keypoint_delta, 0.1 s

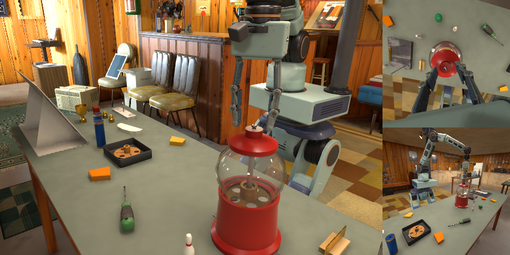R 126 188 546, 0 100 0, -91 0 40, 54. Base. Camera 486, 0 36 93, 100 0 0

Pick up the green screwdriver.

R474477504503500506499500498 B500500500
